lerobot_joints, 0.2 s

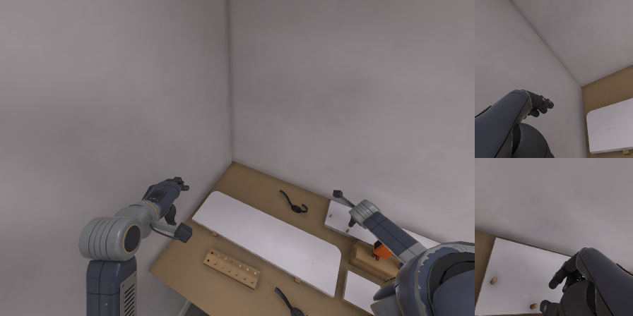R joints 90 50 -107 70 13 -52 83, 398 -555 948, 0 0 -100, 41 -91 0, 9, tips 16 29 125, 15 63 126, 6 44 74, -10 40 66, -21 39 59. L joints -48 7 34 128 2 -82 -7, 436 80 1214, 24 -9 -97, -91 33 -26, 96, tips 15 12 123, 21 -106 124, 4 -106 125, -13 -107 122, -28 -104 102. Torso joints 844. Base. Camera 114 -21 1707, 69 -14 -71, -20 -98 0
{"right_j1.pos": 90.5, "right_j2.pos": 50.3, "right_j3.pos": -107.5, "right_j4.pos": 70.2, "right_j5.pos": 12.9, "right_j6.pos": -51.9, "right_j7.pos": 83.4, "right_grip.pos": 10, "right_thumb_x.pos": 15.8, "right_thumb_y.pos": 29.3, "right_thumb_z.pos": 125.1, "right_index_x.pos": 15.2, "right_index_y.pos": 63.5, "right_index_z.pos": 125.7, "right_middle_x.pos": 5.8, "right_middle_y.pos": 43.6, "right_middle_z.pos": 74.2, "right_ring_x.pos": -9.9, "right_ring_y.pos": 39.9, "right_ring_z.pos": 65.8, "right_little_x.pos": -21.1, "right_little_y.pos": 38.8, "right_little_z.pos": 59.5, "left_j1.pos": -47.6, "left_j2.pos": 6.6, "left_j3.pos": 33.7, "left_j4.pos": 128.1, "left_j5.pos": 2.4, "left_j6.pos": -81.8, "left_j7.pos": -6.8, "left_grip.pos": 100, "left_thumb_x.pos": 15.1, "left_thumb_y.pos": 12.0, "left_thumb_z.pos": 123.1, "left_index_x.pos": 21.1, "left_index_y.pos": -105.7, "left_index_z.pos": 124.2, "left_middle_x.pos": 4.0, "left_middle_y.pos": -106.2, "left_middle_z.pos": 125.3, "left_ring_x.pos": -12.5, "left_ring_y.pos": -106.9, "left_ring_z.pos": 121.5, "left_little_x.pos": -28.1, "left_little_y.pos": -104.4, "left_little_z.pos": 102.2, "t1.pos": 844.2, "forward.pos": 0.0, "left.pos": 0.0, "turn_left.pos": 0.0}

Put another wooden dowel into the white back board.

{"right_j1.pos": 94.7, "right_j2.pos": 50.8, "right_j3.pos": -111.9, "right_j4.pos": 79.0, "right_j5.pos": 11.6, "right_j6.pos": -52.5, "right_j7.pos": 80.5, "right_grip.pos": 8, "right_thumb_x.pos": 14.9, "right_thumb_y.pos": 30.9, "right_thumb_z.pos": 124.2, "right_index_x.pos": 15.1, "right_index_y.pos": 63.1, "right_index_z.pos": 125.7, "right_middle_x.pos": 5.7, "right_middle_y.pos": 43.7, "right_middle_z.pos": 74.4, "right_ring_x.pos": -10.0, "right_ring_y.pos": 39.9, "right_ring_z.pos": 65.6, "right_little_x.pos": -21.2, "right_little_y.pos": 39.3, "right_little_z.pos": 59.1, "left_j1.pos": -47.6, "left_j2.pos": 6.6, "left_j3.pos": 33.8, "left_j4.pos": 128.0, "left_j5.pos": 2.5, "left_j6.pos": -81.7, "left_j7.pos": -6.8, "left_grip.pos": 100, "left_thumb_x.pos": 15.1, "left_thumb_y.pos": 12.0, "left_thumb_z.pos": 123.1, "left_index_x.pos": 21.1, "left_index_y.pos": -105.7, "left_index_z.pos": 124.2, "left_middle_x.pos": 4.0, "left_middle_y.pos": -106.2, "left_middle_z.pos": 125.3, "left_ring_x.pos": -12.5, "left_ring_y.pos": -106.9, "left_ring_z.pos": 121.5, "left_little_x.pos": -28.1, "left_little_y.pos": -104.4, "left_little_z.pos": 102.2, "t1.pos": 844.3, "forward.pos": 0.0, "left.pos": 0.1, "turn_left.pos": 0.0}
